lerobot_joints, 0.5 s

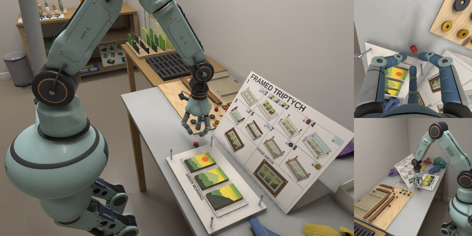R joints 17 27 114 -1 32 -4, 401 -138 878, -4 -4 -100, 98 -21 -3, 31, tips 0 -24 146, 20 12 146, -20 12 146. Torso joints 275. Base. Camera 22 -776 1478, 34 73 -59, 91 -42 -1
{"j1.pos": 16.7, "j2.pos": 27.3, "j3.pos": 114.2, "j4.pos": -0.5, "j5.pos": 32.5, "j6.pos": -4.2, "grip.pos": 22, "thumb_x.pos": 0.0, "thumb_y.pos": -23.7, "thumb_z.pos": 146.5, "index_x.pos": 20.0, "index_y.pos": 11.8, "index_z.pos": 146.2, "middle_x.pos": -19.9, "middle_y.pos": 11.5, "middle_z.pos": 146.4, "t1.pos": 275.2, "forward.pos": 0.0, "left.pos": 0.0, "turn_left.pos": 0.0}

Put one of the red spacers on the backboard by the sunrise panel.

{"j1.pos": 15.1, "j2.pos": 30.9, "j3.pos": 115.7, "j4.pos": -3.1, "j5.pos": 28.0, "j6.pos": 35.8, "grip.pos": 22, "thumb_x.pos": 0.0, "thumb_y.pos": -23.8, "thumb_z.pos": 146.4, "index_x.pos": 20.7, "index_y.pos": 12.2, "index_z.pos": 146.0, "middle_x.pos": -19.5, "middle_y.pos": 11.4, "middle_z.pos": 147.1, "t1.pos": 275.2, "forward.pos": -0.1, "left.pos": 0.1, "turn_left.pos": 0.0}
